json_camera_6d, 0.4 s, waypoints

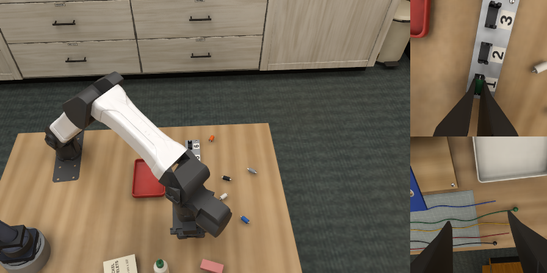R 26 371 599, 3 67 74, -13 -73 67, 75. L -33 173 916, 4 51 86, 100 -7 -1, 10. Camera 822, -1 -66 -75
{"right": {"position": [0.026, 0.371, 0.599], "rotation": [-0.990, 0.122, -0.066, -0.134, -0.729, 0.671], "gripper": 0.075}, "left": {"position": [-0.033, 0.173, 0.916], "rotation": [-0.054, -0.856, 0.514, 0.998, -0.069, -0.009], "gripper": 0.010}}

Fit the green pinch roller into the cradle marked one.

{"right": {"position": [0.026, 0.371, 0.599], "rotation": [-0.990, 0.122, -0.066, -0.135, -0.729, 0.671], "gripper": 0.075}, "left": {"position": [-0.033, 0.173, 0.916], "rotation": [-0.052, -0.852, 0.521, 0.998, -0.065, -0.006], "gripper": 0.023}}
